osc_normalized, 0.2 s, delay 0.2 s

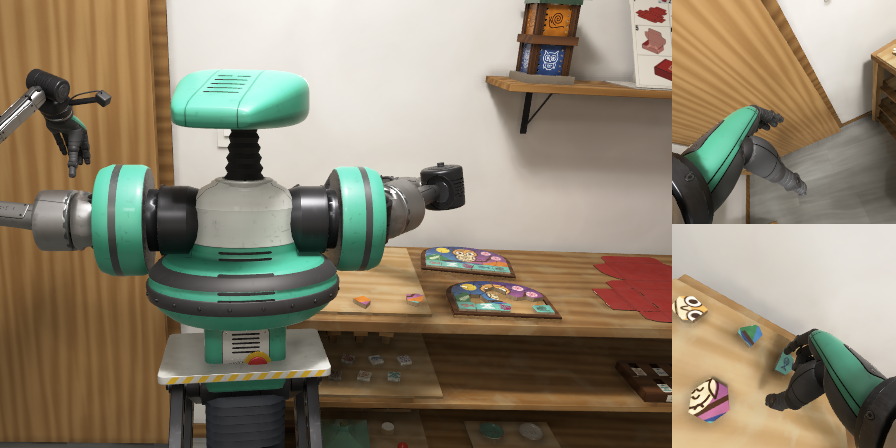R 604 -253 71, 1 1 -100, 96 -29 1, 49, tips 15 3 125, 15 90 126, 6 44 74, -10 40 66, -21 39 59. L 447 373 328, 1 0 -100, -100 0 -1, 96, tips 15 12 123, 21 -106 124, 4 -106 125, -13 -107 122, -28 -104 102. Base. Camera -942 15 681, 93 -17 -33, -16 -99 5

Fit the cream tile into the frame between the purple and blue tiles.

[0.160, 0.310, -0.028, -0.018, 0.000, -0.090, -0.01, 0.000, 0.000, 0.000, 0.000, 0.000, 0.000, 0.000, 0.000, 0.000, 0.000, 0.000, 0.000, 0.000, 0.000, 0.000, 0.000, 0.000, 0.000, 0.000, 0.000, 0.000, -1.00, 0.000, 0.000, 0.000, 0.000, 0.000, 0.000, 0.000, 0.000, 0.000, 0.000, 0.000, 0.000, 0.000, 0.000, 0.000, 0.000, 0.000, 0.000]
